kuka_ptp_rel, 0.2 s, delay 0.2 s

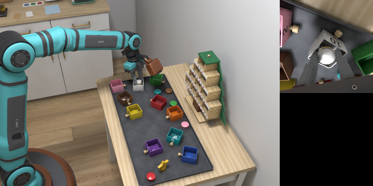R joints -30 12 102 -13 65 86, 685 308 54, 13 -16 -98, 77 64 0, 34. Camera 487 -849 1050, 13 72 -68, 98 -18 -1

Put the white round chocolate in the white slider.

PTP_REL {A1 1.00, A2 0.43, A3 0.20, A4 3.14, A5 -0.23, A6 -4.12}
GRIP(31.0)
